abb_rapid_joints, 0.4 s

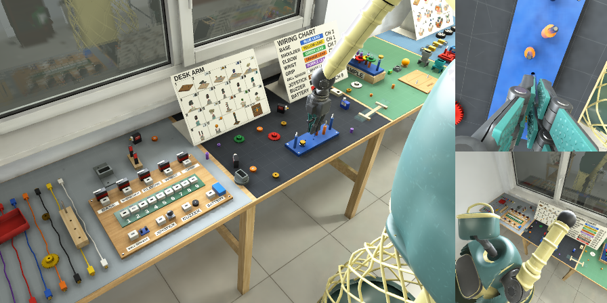R joints 121 -10 27 105 -48 -26 -42, 636 82 83, 0 0 -100, -94 -33 0, 5. Torso joints 703. Base. Camera -407 772 1017, 72 -22 -66, -29 -96 0
MoveAbsJ [121.2,-9.7,27.4,104.7,-47.8,-25.7,-42.0], vmax, fine, tool0;
g_MoveTo 4.5;
Set_torso [703.3];
Set_base [0.0,0.0,0.0];

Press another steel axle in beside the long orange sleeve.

MoveAbsJ [120.5,-10.5,26.7,104.4,-48.2,-24.7,-41.5], vmax, fine, tool0;
g_MoveTo 0.0;
